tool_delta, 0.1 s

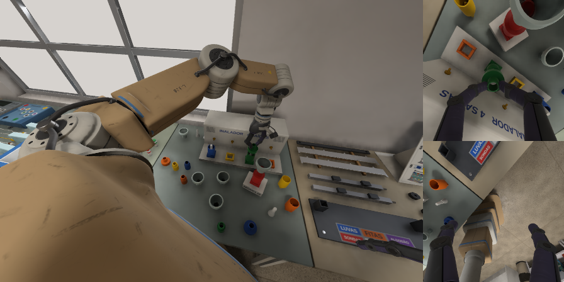R 368 380 -13, -9 100 -5, 45 0 -89, 126, tips 0 -74 146, 0 74 147. L 192 473 438, 0 100 0, -89 0 -45, 15, tips 0 16 145, 0 -16 145. Base. Head 48 45. Camera 616, 0 72 70, 100 0 0

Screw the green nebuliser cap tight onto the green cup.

R500500500500500500500t500500500i500500500 L501500505500500500485t500479490i500531484
